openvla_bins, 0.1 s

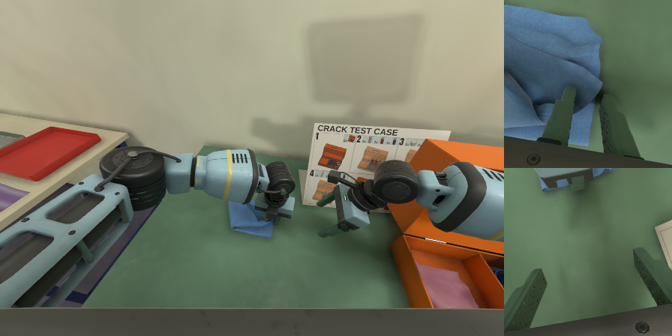R 208 146 495, -42 57 71, 23 -68 69, 90. L 67 178 578, -1 72 70, 96 21 -20, 26. Base. Head 0 44. Camera 549, 0 -72 -70

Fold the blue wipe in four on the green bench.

128 128 128 128 128 128 208 131 129 127 128 128 128 60 128 128 128 128 128
